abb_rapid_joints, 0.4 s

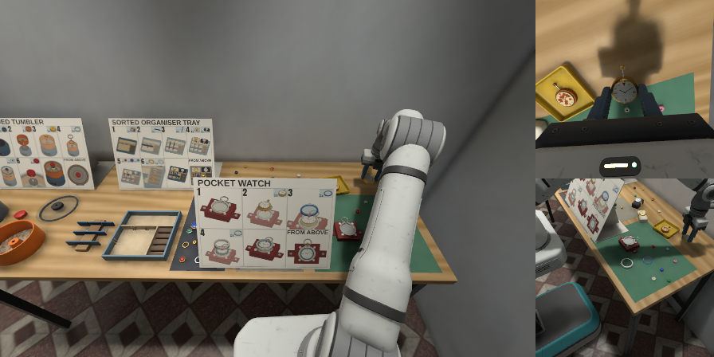R joints 27 54 67 0 59 -10, 667 -312 72, -1 0 -100, -29 -96 0, 42. Torso joints 480. Base. Camera 7 146 716, 72 -3 -69, -5 -100 0
MoveAbsJ [27.2,54.1,67.0,0.0,59.3,-10.2], vmax, fine, tool0;
g_MoveTo 42.3;
Set_torso [480.3];
Set_base [0.0,0.0,0.0];

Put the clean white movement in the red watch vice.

MoveAbsJ [25.9,40.2,93.1,0.2,47.4,-14.6], vmax, fine, tool0;
g_MoveTo 32.6;
Set_base [0.1,0.0,0.0];
